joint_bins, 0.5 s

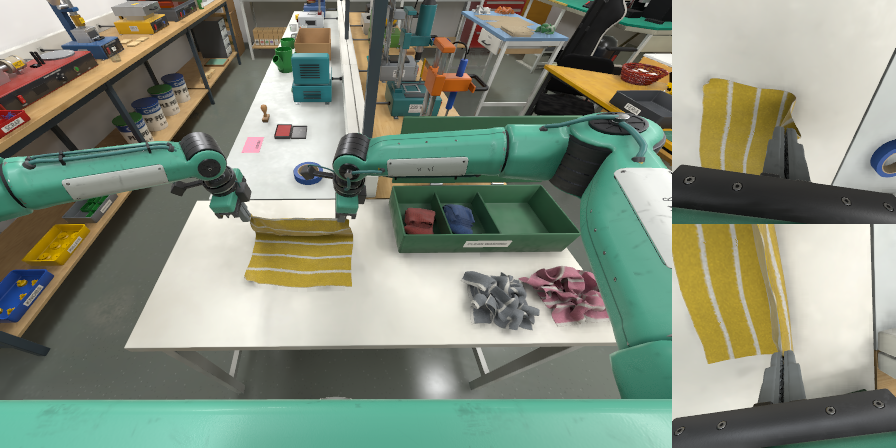R joints 93 22 -103 98 -97 71 -13, 595 -14 135, 16 9 -98, 99 0 16, 2. L joints 92 51 -102 107 83 -70 -32, 594 238 137, 16 -10 -98, 99 1 16, 2. Torso joints 693. Base. Head 0 49. Camera 135 1 632, 66 0 -75, 0 -100 0

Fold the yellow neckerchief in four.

127 132 118 162 90 124 169 12 127 142 116 164 86 142 160 0 125 128 128 128 128 128
